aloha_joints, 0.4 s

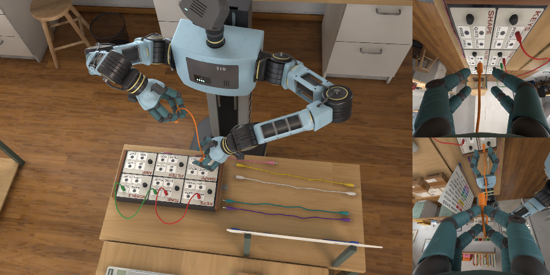R joints 126 24 -75 66 134 -91 -115, 444 -2 473, 3 67 -74, -100 4 0, 1, tips 19 -7 131, 19 11 131, -19 6 130, -19 -5 130. L joints 120 53 -110 117 -52 48 59, 433 42 192, 9 -67 -74, 99 13 0, 36, tips 18 26 131, 19 -26 131, -19 -26 131, -19 26 131. Torso joints 646. Base. Camera 965 296 1383, -45 -19 -87, -26 96 -8
[2.092, 0.923, -1.919, 2.040, -0.915, 0.836, 1.037, 0.32, 0.018, 0.026, 0.131, 0.019, -0.026, 0.131, -0.019, -0.026, 0.131, -0.019, 0.026, 0.131, 2.191, 0.424, -1.309, 1.156, 2.347, -1.587, -2.013, 0.01, 0.019, -0.007, 0.131, 0.019, 0.011, 0.131, -0.019, 0.006, 0.130, -0.019, -0.005, 0.130, 0.646, 0.000, 0.000, 0.000]

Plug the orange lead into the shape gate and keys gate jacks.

[1.963, 1.041, -1.868, 2.091, -0.836, 0.707, 0.874, 0.23, 0.018, 0.022, 0.131, 0.019, -0.021, 0.131, -0.019, -0.021, 0.131, -0.019, 0.021, 0.131, 2.191, 0.424, -1.308, 1.156, 2.347, -1.587, -2.013, 0.00, 0.019, 0.002, 0.127, 0.019, -0.004, 0.125, -0.019, -0.005, 0.124, -0.019, 0.005, 0.125, 0.646, 0.000, 0.000, 0.000]
